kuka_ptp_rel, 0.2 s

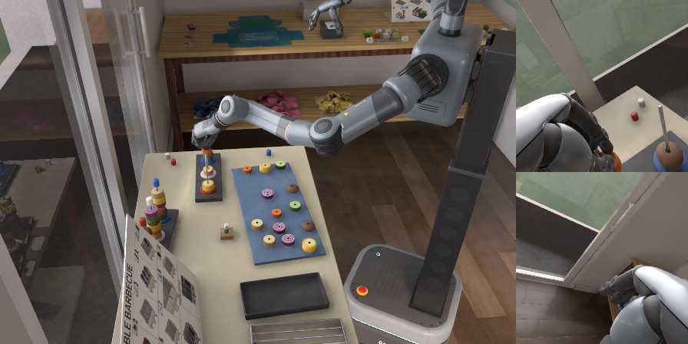R joints 50 92 -32 109 -98 71 -146, 537 -273 395, 0 0 -100, 100 0 0, 96, tips 17 -13 122, 29 106 123, 6 107 125, -18 107 121. L joints 41 50 -44 74 38 -51 65, 731 336 152, 12 -20 -97, -90 -44 -2, 0, tips 18 -40 121, 24 -57 123, 6 -54 121, -13 -40 60. Torso joints 735. Base. Camera -119 1554 1121, 38 -71 -60, -89 -46 -1

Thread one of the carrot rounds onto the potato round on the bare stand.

L: PTP_REL {A1 -0.95, A2 -1.65, A3 -0.29, A4 -2.50, A5 -0.96, A6 3.06, A7 0.21}
L: GRIP(7.4)
L: SET_thumb({thumb_x 0.1, thumb_y 1.1, thumb_z 0.4})
L: SET_index({index_x 0.0, index_y -1.3, index_z 0.1})
L: SET_ring({ring_x 0.0, ring_y -0.6, ring_z 1.8})
